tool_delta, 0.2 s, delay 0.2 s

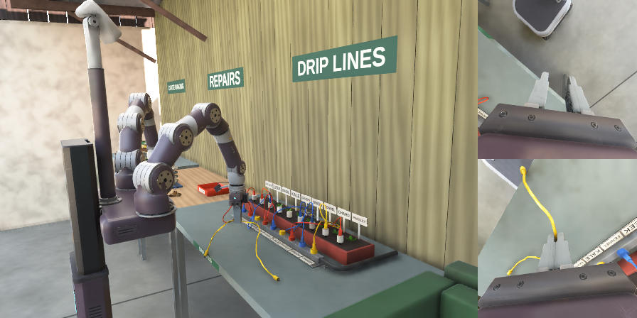R -22 505 1427, -1 100 -1, 20 1 98, 4. L -440 448 1744, -1 98 -21, -85 10 52, 32. Base. Camera 636, -1 17 99, 100 4 0

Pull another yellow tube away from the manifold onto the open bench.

R487506501500500534496 L500500500 B500500500
